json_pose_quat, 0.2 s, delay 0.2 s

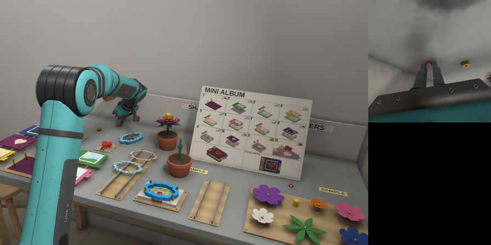R 923 62 19, 28 44 -85, -86 51 -2, 15. Camera -315 -360 595, 91 8 -40, 11 -99 5
{"arm": {"position": [0.923, 0.062, 0.019], "rotation": [0.239, -0.476, 0.837, 0.127], "gripper": 0.015}}

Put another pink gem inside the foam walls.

{"arm": {"position": [0.916, 0.052, 0.036], "rotation": [0.240, -0.469, 0.841, 0.125], "gripper": 0.012}}
